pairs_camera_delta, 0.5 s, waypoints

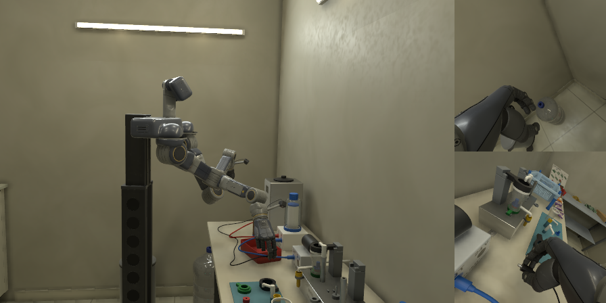R 169 400 1437, 12 99 12, 9 11 -99, 10, tips 15 33 124, 24 57 125, 7 58 125, -10 43 56, -22 42 51. L 20 216 2249, -2 100 10, 2 10 -100, 24, tips 15 -27 125, 24 -66 125, 6 -66 125, -10 -40 66, -21 -39 59. Base. Camera 622, 2 -99 -10

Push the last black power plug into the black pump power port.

R: position x=+33 y=+18 z=+8 rotation rx=+0.1 ry=+0.0 rz=-0.2 grip=-10 thumb thumb_x=+4 thumb_y=+28 thumb_z=-11 index index_x=-3 index_y=-14 index_z=-6 middle middle_x=-2 middle_y=-12 middle_z=-5 ring ring_x=+0 ring_y=+0 ring_z=+0 little little_x=+0 little_y=+0 little_z=+0 | L: position x=+0 y=+0 z=+0 grip=-1 thumb thumb_x=+0 thumb_y=+0 thumb_z=+0 index index_x=+0 index_y=+0 index_z=+0 middle middle_x=+0 middle_y=+0 middle_z=+0 ring ring_x=+0 ring_y=-1 ring_z=+0 little little_x=+0 little_y=+0 little_z=+0 | base forward=+0 left=+0 turn_left=+0.0
